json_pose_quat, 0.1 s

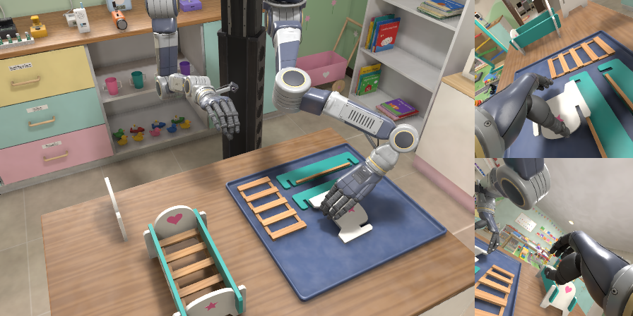R 439 185 986, 59 58 -56, 37 42 83, 34, tips 15 22 124, 21 71 125, 4 71 125, -12 72 121, -27 74 110. L 440 500 841, -14 -16 -98, -81 58 2, 96, tips 15 14 122, 21 -107 124, 4 -107 125, -12 -107 122, -28 -105 102. Base. Camera 1225 517 1609, -71 -29 -64, -37 93 -1
{"right": {"position": [0.439, 0.185, 0.986], "rotation": [0.191, 0.327, 0.820, 0.428], "gripper": 0.034, "thumb": [0.015, 0.022, 0.124], "index": [0.021, 0.071, 0.125], "middle": [0.004, 0.071, 0.125], "ring": [-0.012, 0.072, 0.121], "little": [-0.027, 0.074, 0.110]}, "left": {"position": [0.440, 0.500, 0.841], "rotation": [0.097, 0.454, -0.885, 0.040], "gripper": 0.096, "thumb": [0.015, 0.014, 0.122], "index": [0.021, -0.107, 0.124], "middle": [0.004, -0.107, 0.125], "ring": [-0.012, -0.107, 0.122], "little": [-0.028, -0.105, 0.102]}, "base": [0.000, 0.000, 0.000]}

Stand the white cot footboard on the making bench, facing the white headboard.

{"right": {"position": [0.439, 0.184, 0.986], "rotation": [0.191, 0.327, 0.820, 0.429]}, "left": {"position": [0.437, 0.521, 0.829], "rotation": [0.078, 0.431, -0.898, 0.041], "thumb": [0.015, 0.014, 0.123], "ring": [-0.012, -0.108, 0.122]}}
